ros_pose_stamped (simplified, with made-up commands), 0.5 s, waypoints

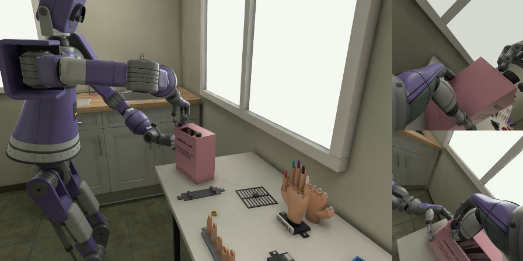R 465 87 239, 0 -1 -100, 71 71 0, 30, tips 15 24 125, 24 69 125, 7 70 125, -10 40 65. L 493 108 113, 32 -94 -9, -95 -32 0, 96, tips 15 15 122, 21 -104 125, 4 -97 126, -13 -98 123. Base. Camera 348 -1075 607, 16 93 -33, 99 -16 0
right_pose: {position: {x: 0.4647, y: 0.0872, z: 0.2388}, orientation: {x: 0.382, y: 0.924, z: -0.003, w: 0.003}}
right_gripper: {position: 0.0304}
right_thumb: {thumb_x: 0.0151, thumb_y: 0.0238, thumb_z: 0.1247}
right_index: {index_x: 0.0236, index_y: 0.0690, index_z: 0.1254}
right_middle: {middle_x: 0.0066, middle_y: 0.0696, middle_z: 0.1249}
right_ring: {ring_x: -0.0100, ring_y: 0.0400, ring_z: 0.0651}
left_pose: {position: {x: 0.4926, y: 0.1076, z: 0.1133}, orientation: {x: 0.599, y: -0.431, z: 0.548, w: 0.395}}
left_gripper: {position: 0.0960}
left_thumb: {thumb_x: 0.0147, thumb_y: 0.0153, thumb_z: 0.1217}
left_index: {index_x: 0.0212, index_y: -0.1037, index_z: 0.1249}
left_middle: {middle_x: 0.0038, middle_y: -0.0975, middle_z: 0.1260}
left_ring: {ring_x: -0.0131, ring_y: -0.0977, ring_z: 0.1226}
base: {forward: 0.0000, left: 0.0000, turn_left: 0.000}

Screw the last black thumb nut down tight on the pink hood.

right_pose: {position: {x: 0.4666, y: 0.0868, z: 0.2388}, orientation: {x: 0.014, y: 1.000, z: -0.001, w: 0.003}}
right_gripper: {position: 0.0307}
right_thumb: {thumb_x: 0.0153, thumb_y: 0.0239, thumb_z: 0.1247}
right_middle: {middle_x: 0.0066, middle_y: 0.0694, middle_z: 0.1249}
right_ring: {ring_x: -0.0100, ring_y: 0.0400, ring_z: 0.0658}
left_pose: {position: {x: 0.4925, y: 0.1076, z: 0.1132}, orientation: {x: 0.599, y: -0.431, z: 0.547, w: 0.394}}
left_gripper: {position: 0.0859}
left_thumb: {thumb_x: 0.0137, thumb_y: -0.0067, thumb_z: 0.1257}
left_index: {index_x: 0.0206, index_y: -0.0901, index_z: 0.1281}
left_middle: {middle_x: 0.0041, middle_y: -0.0895, middle_z: 0.1258}
left_ring: {ring_x: -0.0121, ring_y: -0.0947, ring_z: 0.1226}
base: {forward: 0.0000, left: 0.0001, turn_left: 0.000}
